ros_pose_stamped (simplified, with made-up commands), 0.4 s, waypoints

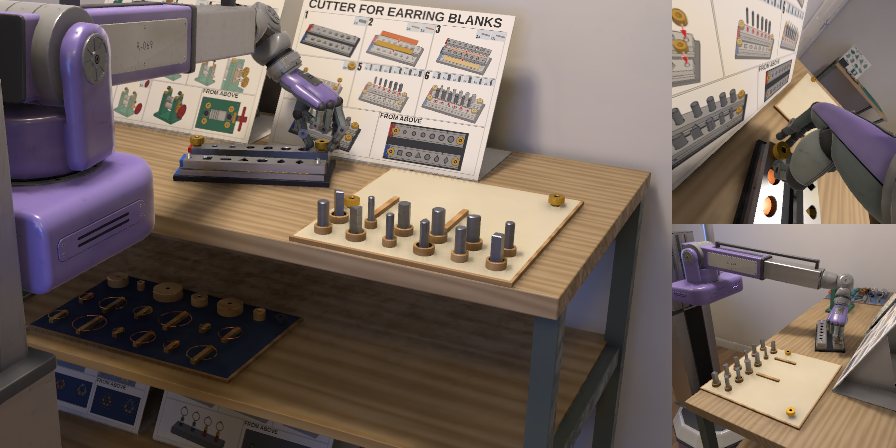R 774 0 52, -1 -3 -100, 13 -99 3, 27, tips 10 28 121, 24 71 124, 5 68 122, -8 29 67, -18 31 58. Base. Camera -864 -854 626, 83 42 -37, 45 -89 1
pose: {position: {x: 0.7738, y: 0.0000, z: 0.0521}, orientation: {x: 0.998, y: 0.064, z: -0.006, w: 0.013}}
gripper: {position: 0.0272}
thumb: {thumb_x: 0.0098, thumb_y: 0.0275, thumb_z: 0.1206}
index: {index_x: 0.0238, index_y: 0.0713, index_z: 0.1238}
middle: {middle_x: 0.0052, middle_y: 0.0681, middle_z: 0.1222}
ring: {ring_x: -0.0078, ring_y: 0.0290, ring_z: 0.0672}
little: {little_x: -0.0175, little_y: 0.0308, little_z: 0.0578}
base: {forward: 0.0000, left: 0.0000, turn_left: 0.000}

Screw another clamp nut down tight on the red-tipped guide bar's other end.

pose: {position: {x: 0.7724, y: 0.0004, z: 0.0527}, orientation: {x: 0.869, y: 0.495, z: 0.006, w: 0.014}}
gripper: {position: 0.0307}
thumb: {thumb_x: 0.0154, thumb_y: 0.0244, thumb_z: 0.1221}
index: {index_x: 0.0237, index_y: 0.0706, index_z: 0.1227}
middle: {middle_x: 0.0057, middle_y: 0.0711, middle_z: 0.1223}
ring: {ring_x: -0.0088, ring_y: 0.0308, ring_z: 0.0766}
little: {little_x: -0.0179, little_y: 0.0319, little_z: 0.0693}
